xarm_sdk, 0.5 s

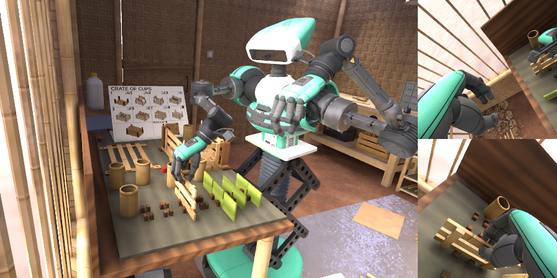R 539 181 115, 3 0 -100, 100 -8 3, 2, tips 15 38 124, 22 55 122, 3 56 126, -10 40 66, -22 39 60. L 385 406 335, 0 0 -100, -100 1 0, 24, tips 15 -27 125, 23 -67 125, 6 -66 125, -10 -40 66, -21 -39 59. Base. Camera 870 859 512, -48 -81 -32, -87 49 8
right.set_servo_cartesian([539.3, 180.6, 114.6, 178.5, 0.1, 85.6])
right.set_gripper_position(18)
right.move_thumb(15.3, 38.3, 124.4)
right.move_index(21.6, 55.0, 122.3)
right.move_middle(3.5, 55.7, 126.0)
right.move_ring(-9.9, 39.8, 66.4)
right.move_little(-21.5, 38.9, 59.9)
left.set_servo_cartesian([385.4, 405.8, 335.2, 179.8, 0.1, -90.7])
left.set_gripper_position(215)
left.move_thumb(15.0, -27.1, 124.6)
left.move_index(23.5, -66.6, 125.2)
left.move_middle(6.0, -66.1, 125.1)
left.move_ring(-10.1, -39.8, 66.1)
left.move_little(-21.1, -38.8, 59.4)
base.move(0.0, 0.0, 0.0)

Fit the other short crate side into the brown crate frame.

right.set_servo_cartesian([530.9, 162.6, 195.9, 178.6, 0.4, 88.8])
right.set_gripper_position(0)
right.move_thumb(15.2, 55.7, 117.1)
right.move_index(21.0, 48.6, 119.5)
right.move_middle(4.4, 47.8, 121.7)
right.move_ring(-10.0, 40.3, 66.2)
right.move_little(-21.0, 39.6, 59.9)
left.set_servo_cartesian([385.2, 405.6, 335.3, 179.8, 0.1, -90.7])
left.set_gripper_position(213)
left.move_thumb(14.9, -27.2, 124.6)
left.move_index(23.4, -65.8, 124.7)
left.move_ring(-10.2, -39.9, 66.5)
left.move_little(-20.7, -38.8, 59.5)
base.move(0.0, 0.1, 0.0)
